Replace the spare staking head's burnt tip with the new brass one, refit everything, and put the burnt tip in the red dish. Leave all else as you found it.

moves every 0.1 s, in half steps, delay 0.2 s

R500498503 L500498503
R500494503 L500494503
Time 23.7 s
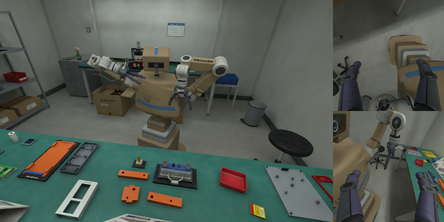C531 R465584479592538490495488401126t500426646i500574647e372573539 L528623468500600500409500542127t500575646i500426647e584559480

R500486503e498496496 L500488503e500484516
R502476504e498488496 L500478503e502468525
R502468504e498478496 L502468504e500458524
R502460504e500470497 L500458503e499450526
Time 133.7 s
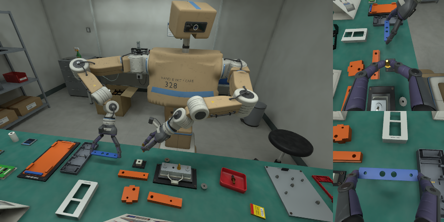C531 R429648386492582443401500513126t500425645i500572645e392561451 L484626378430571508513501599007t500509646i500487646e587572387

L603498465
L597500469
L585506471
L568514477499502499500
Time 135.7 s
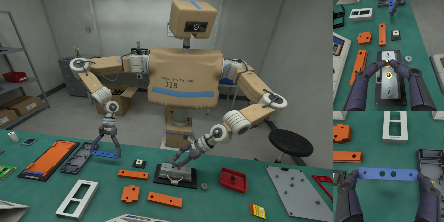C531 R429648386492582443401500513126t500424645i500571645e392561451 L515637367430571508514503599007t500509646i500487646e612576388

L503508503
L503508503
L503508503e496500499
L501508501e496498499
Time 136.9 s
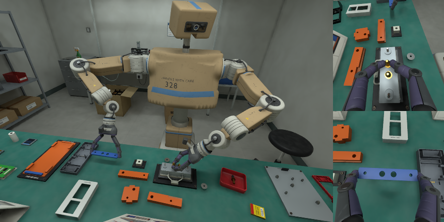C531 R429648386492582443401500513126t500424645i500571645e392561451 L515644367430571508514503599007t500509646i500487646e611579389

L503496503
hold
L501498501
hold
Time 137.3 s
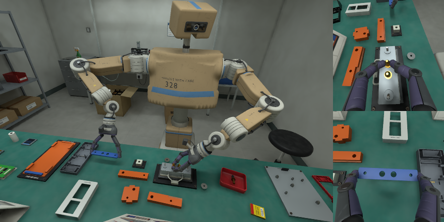C531 R429648386492582443401500513126t500424645i500571645e392561451 L515644367430571508514503599006t500509645i500487646e611580389

hold
hold
R501492501 Lt500486493i500522490
R501474501 Lt500493497i500511496
R504452501 L503496503t500501500i500500501
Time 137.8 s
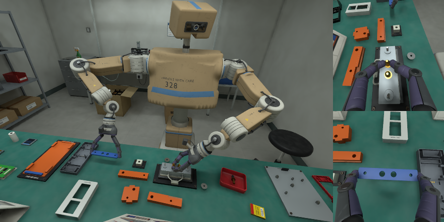C531 R429648386492582443401500513126t500424645i500571645e392561451 L515644367430571508514503599006t500509645i500487646e611580389

R514428499 L503494503t500502500i500498500
R531414495 L501490501t500504500i500496500
R559424488 L501476501t500513500i500488499
R585448482e572438382 L503460503496502502500t500525500i500477500
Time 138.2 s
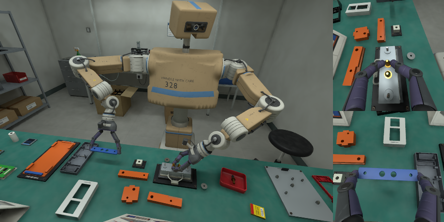C531 R431637385493582443401501513126t500424645i500571645e393554449 L515644367430571508514503599011t500512646i500485647e611579389

R602472478e602442366 L507436501486506501500i500482500
R611486478 L513416501477512501500
R612494479 L540422500473516500500
R612496479e638466414 L571438501469516499500
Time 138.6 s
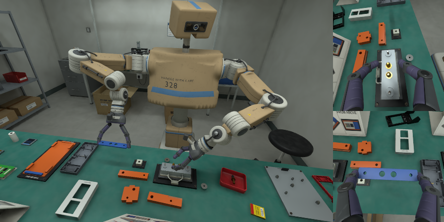C531 R449628381493582443401500513126t500424645i500571645e412543424 L516634367430571505517510598054t500536646i500465647e615573388

R612498479e635476435 L596466500470516500500
R611496481e619496453 L606486498473516500500
R611498481 L609498498474514499500
R608496478 L606498498474514499500
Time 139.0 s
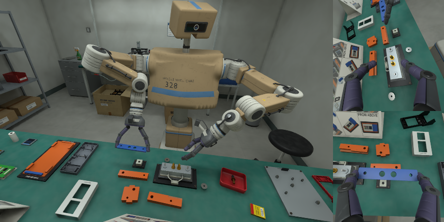C531 R472628376492582443401500514126t500424645i500571645e440539409 L532623366430571497528531591058t500537646i500463646e633567394

R606496479 L603498498476514497500e574482552
R605498481 L603498498474514496500
R602502481 L598498498476514497500
R598506480 L585498498479512497500
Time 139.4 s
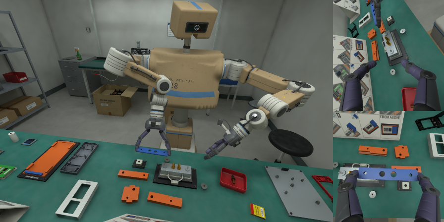C531 R496628371491582443401499514126t500424645i500571645e462541406 L555623365430571490537547580058t500537646i500463646e650564406

R574520486 L559498499487508497500
R550534491 L537498501491506498500
R522538496e521546497 L516496500
R507530498e505544494 L504498501499500499500
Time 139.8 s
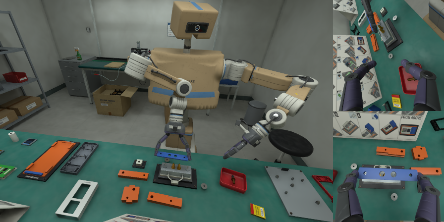C531 R515632367491582444401499514126t500424645i500571645e478547407 L572624364431571486543557570058t500537646i500463646e658563415

R499516501e496530496
R497508503e498518496
Re500508497
hold
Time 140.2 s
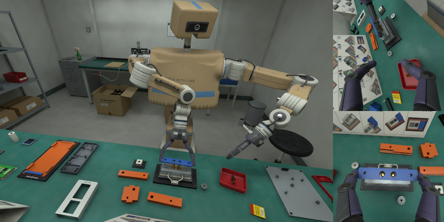C531 R517638366492582443401500514126t500424645i500571645e478553406 L573624364431571485544557569058t500537646i500463646e658563415

hold
L497496503
hold
hold
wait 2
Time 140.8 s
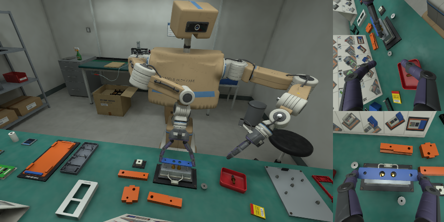C531 R517638366492582443401500513126t500424645i500571645e478554406 L573624364431571485544557569058t500537646i500463646e658563415

hold
R495498503 L495496503
R493498505
L495498503
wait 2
L499496501
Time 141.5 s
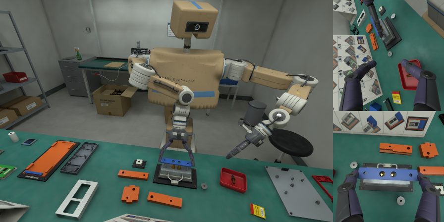C531 R516638367492582443401500513126t500424645i500571645e477553406 L573624364431571485544557569058t500537646i500463646e658563415

R499498504
R499502504
R500504503500498500500e506500500
R500504503e506500500
R499504504e506500500
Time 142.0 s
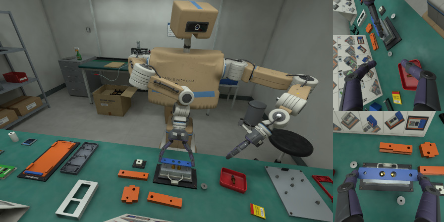C531 R517639367492582443401500513126t500424645i500571645e478554406 L573624364431571485544557569058t500537646i500463646e658563415

R499506504e503506500
R497508503
R497508503
R497506500
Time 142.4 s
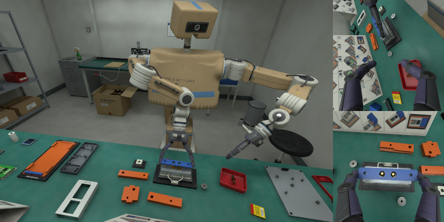C531 R517641367493582443401500513126t500424645i500571645e478554406 L573624364431571485544557569058t500537646i500463646e658563415

R499508501
R497508503
R499508504
R499508504
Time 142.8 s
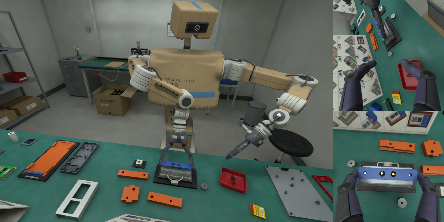C531 R517643367493582443401500513126t500424645i500571645e478556406 L573624364431571485544557569058t500537646i500463646e658563415

R497508503e497518500
R497508503
R497508503
R497508503
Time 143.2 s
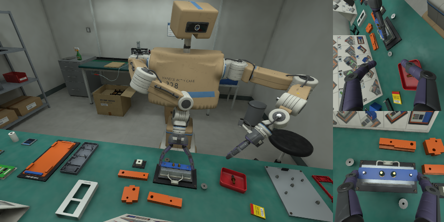C531 R517646367492582443401500513126t500424645i500571645e478559406 L573624364431571485544557569058t500537646i500463646e658563415

R497508503
R497496503
hold
hold
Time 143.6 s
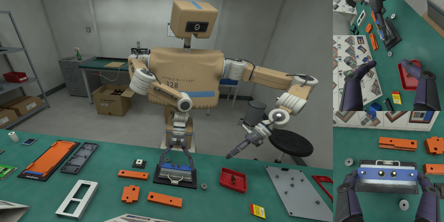C531 R517646367493582443401501513126t500423644i500571645e477559406 L573624364431571485544557569058t500537646i500463646e658563415

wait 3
Rt500514505i500477505
R499496501t500504502i500494502
R499494501t500499500i500501500
R500492503t500497499i500503500 L496498502
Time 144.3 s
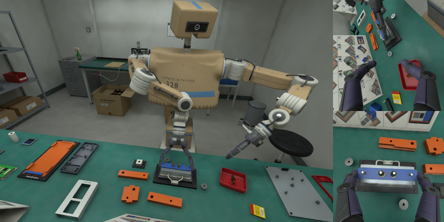C531 R517646367493582443401500513126t500423644i500571645e478559406 L573624364431571485544557569058t500537646i500463646e658563415

R499478504t500496498i500506500 L478500494501500490500
R497460503500498497500t500490493i500514494 L458504484504500480500
R494436500501492490500t500495496i500510495e468446493 L435510471507500468500
R490422502502488486500t500498499i500505497e446424498 L421518465508500461500
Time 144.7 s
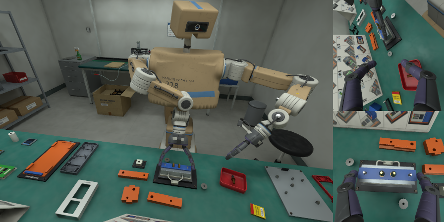C531 R517643367493582443401500512126t500418642i500577645e477556405 L570624363434574486547555569058t500537646i500463646e653562409

R468418509502484483500t500502501 L420528467507500456500
R444428515500480479500i500499500 L430542473509500454500
R420452520500480479500e331488516 L444558479508500451500
R404476524499482480500 L457568486508500451500
